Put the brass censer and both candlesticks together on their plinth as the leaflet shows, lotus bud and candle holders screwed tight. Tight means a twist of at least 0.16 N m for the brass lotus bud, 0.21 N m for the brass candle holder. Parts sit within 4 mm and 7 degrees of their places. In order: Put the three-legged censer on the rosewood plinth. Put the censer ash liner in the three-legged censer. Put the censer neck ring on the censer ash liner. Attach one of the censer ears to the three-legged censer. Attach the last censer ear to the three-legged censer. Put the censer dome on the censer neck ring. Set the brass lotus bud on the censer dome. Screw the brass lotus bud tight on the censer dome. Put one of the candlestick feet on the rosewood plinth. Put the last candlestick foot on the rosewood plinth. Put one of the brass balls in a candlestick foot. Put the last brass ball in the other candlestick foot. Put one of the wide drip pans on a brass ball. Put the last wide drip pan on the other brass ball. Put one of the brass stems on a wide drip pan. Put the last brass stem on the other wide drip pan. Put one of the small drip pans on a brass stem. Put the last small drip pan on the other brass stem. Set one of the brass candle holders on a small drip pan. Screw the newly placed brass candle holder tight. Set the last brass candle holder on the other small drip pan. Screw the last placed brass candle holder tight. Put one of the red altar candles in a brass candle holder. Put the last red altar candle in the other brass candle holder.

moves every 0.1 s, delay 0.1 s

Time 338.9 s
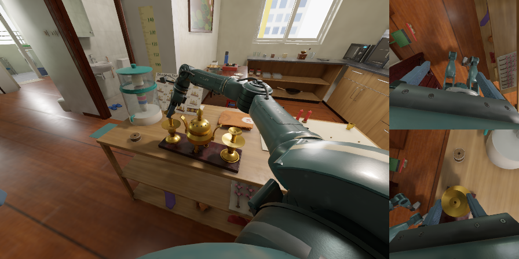C536 R465581394453588494489501599057e545540345 L427544261500600501580499560110e379523213 E463536

R501501500
R501503501500500499500
R500505501
R500507500
R500508499
R500508499
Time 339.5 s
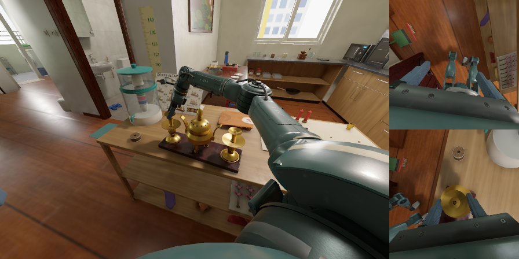C536 R465584395453588494489501599057e545540345 L427544261500600501580499560110e379523213 E463536

R500507500
R500506501
R500503500
R500501500
hold
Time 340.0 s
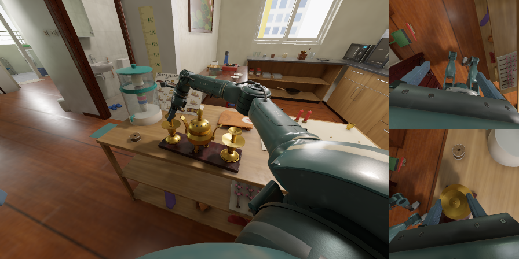C536 R465587395453588494489501599057e545542345 L427544261500600501580499560110e379523213 E463536

hold
R500501500500500500514
R500501500500500500513
R500500500
hold
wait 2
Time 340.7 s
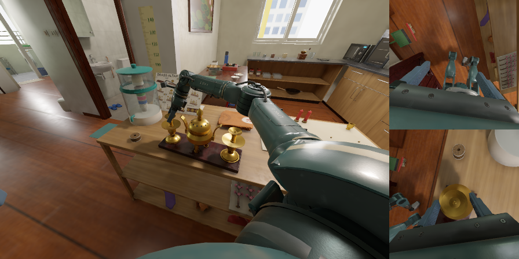C536 R465587395453588494489501599070e545542345 L427544261500600501580499560110e379523213 E463536

R500491500
R501481500500501500500
R507471500500503500500
R514464499500505500500
R520457498500507500500
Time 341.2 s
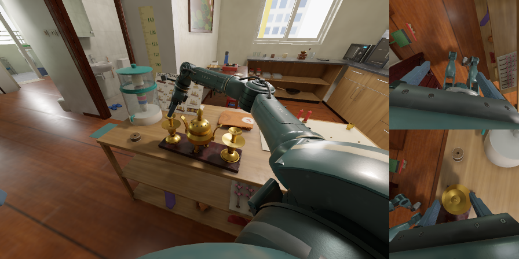C536 R468577395453588496492501600070e546539345 L427544261500600501580499560110e379523213 E463536

R524453497500509500500
R527452497500509500500
R529457497499509500482
R539473496499511500500e534489490
R549492495500511500500
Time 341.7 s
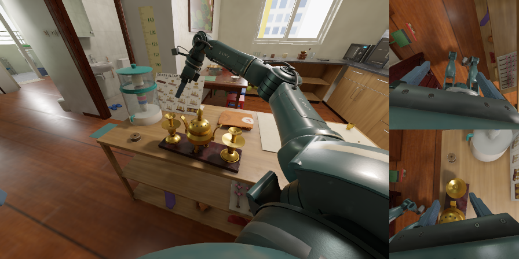C536 R483553393453588504509500600066e559530342 L427544261500600501580499560110e379523213 E463536

R555508494500511500500
R557517494500511500500
R557521494499510500500
R557521494499510500500
R556520494500510499500
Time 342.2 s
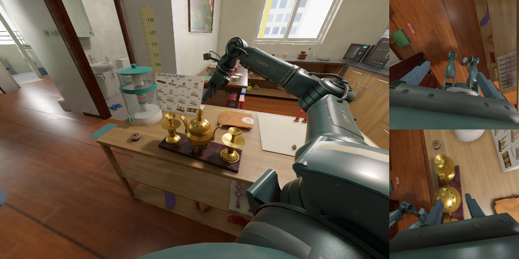C536 R514559391455588514530500595052e585535332 L427544261500600501580499560110e379523213 E463536

R556520493500510499500
R557521493499510500500
R557521494499510500500
R557520494500510500500
R556520493500510500500
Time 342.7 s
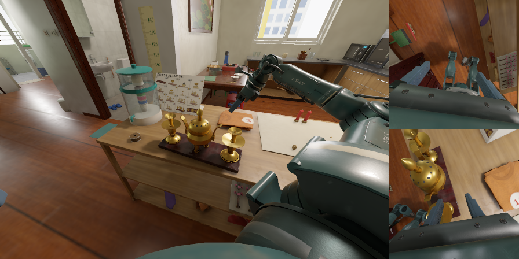C536 R546571387458588523549500587052e605543315 L427544261500600501580499560110e379523212 E463536

R557520494500510499500e517512469
R558521494500510499500e515513469
R557521494500511500500e512509473
R557521493499511500500e510507474
R557520493500510500500e508507476
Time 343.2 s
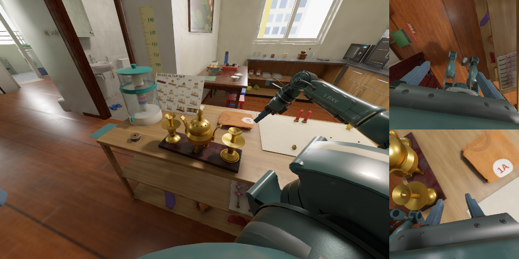C536 R578582384464588531565500576052e615549297 L427544261500600501580499560110e379523213 E463536

R558520494500510500500e506506479
R558521494500511499500e504506483
R557521494500511499500
R557520493500510500500
R558520493500511500500
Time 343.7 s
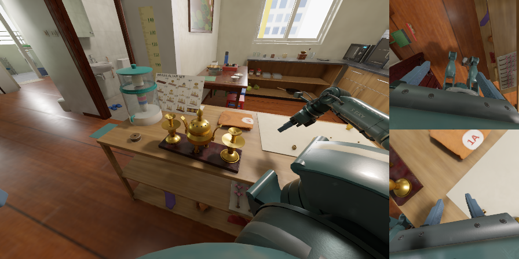C536 R610594381470588537579501561052e618552287 L427545261500600501580499560110e379523213 E463536

R558521493500511500500
R557520493500510499500e498506504
R555519494500510499500e496507509
R550518495500509500500
R538513496500507500500
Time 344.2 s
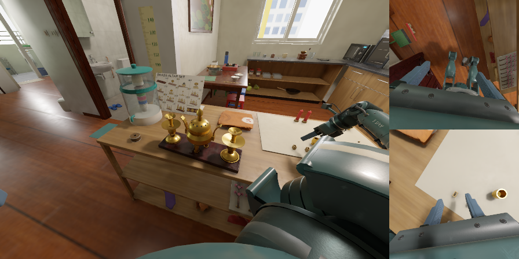C536 R641605378478588542590501545052e617554288 L427544261500600501580499560110e379523213 E463536

R523508498500505499500
R510503499
R503501500
hold
hold
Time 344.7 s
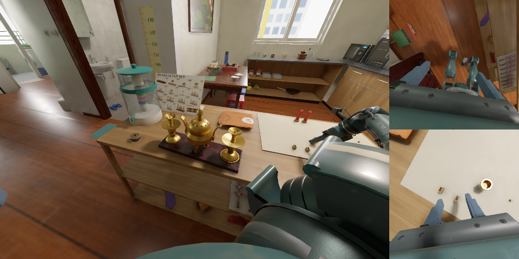C536 R650608377480588544592501539052e616555293 L427544261500600501580499560110e379523213 E463536

hold
hold
B500498500
B500492500
B501485500
B502478500
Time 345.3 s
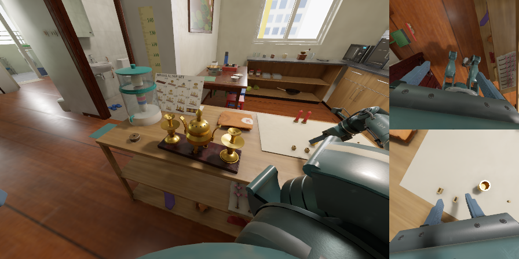C536 R650608377481588544592501539052e615555293 L427544261500600501580499560110e378523212 E463536

B502473499
B502470499
B502469500
B502472500
B501476500
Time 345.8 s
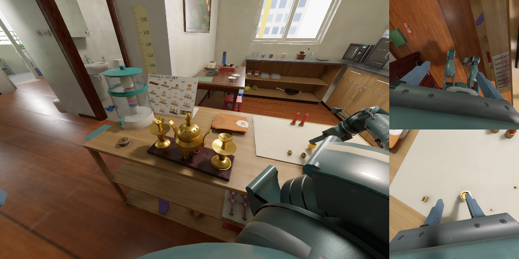C536 R650608377480588543592501539052e614555292 L427544261500600501580499560110e377523211 E463536

B501482500
B501489500
hold
hold
hold
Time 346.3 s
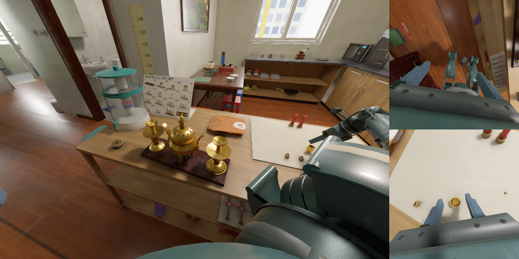C536 R650608377480588543592501539052e616555293 L427544261500600501580499560110e379523213 E463536

hold
hold
hold
R500509500
R500519499
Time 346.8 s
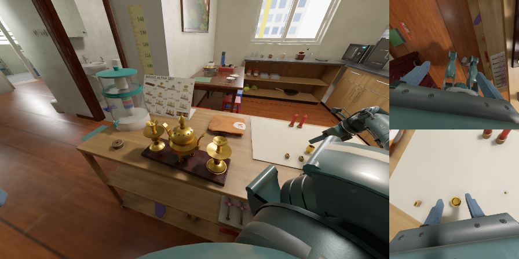C536 R650608377481588544592501539052e616555293 L427544261500600501580499560110e379523213 E463536

R500525500
R500527500
R500522500
R500515499
R500507500
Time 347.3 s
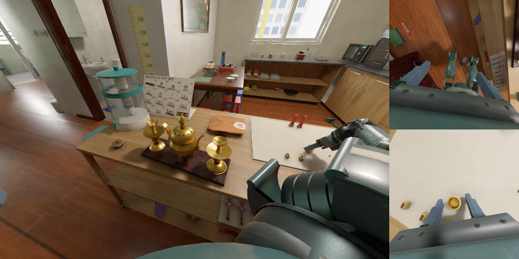C536 R650621377480588544592501539052e614559296 L427544261500600501580499560110e379523212 E463536

R500502500
hold
R500500500500500500470
R500500500
hold
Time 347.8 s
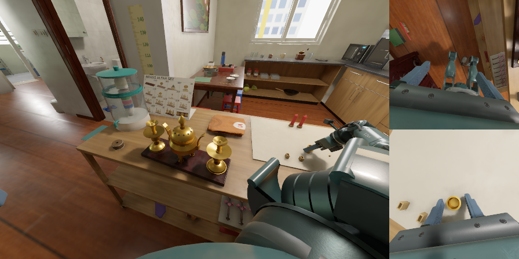C536 R650622377481588544592501539045e613560296 L427544261500600501580499560110e379523213 E463536

hold
hold
hold
hold
R500500500500500500492
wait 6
R500500499
hold
hold
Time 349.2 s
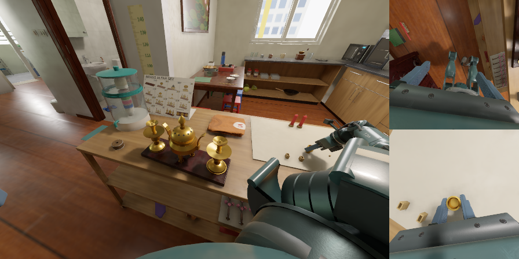C536 R650622377481588544592501539029e613560296 L427544261500600501580499560110e379523213 E463536

R499500500
hold
R500499500
R500493500
R498485501
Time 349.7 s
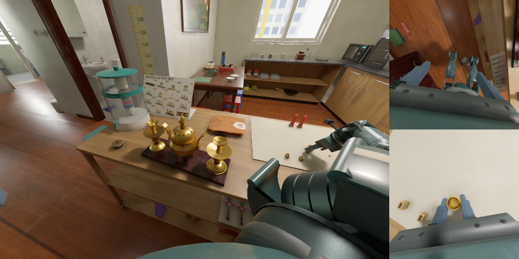C536 R650622377481588544592501539029e614560296 L427544261500600501580499560110e379523212 E463536

R490477501
R479471501500498500500
R462472501500493500500e508494476
R447477502500489501500
R442482502500488501500
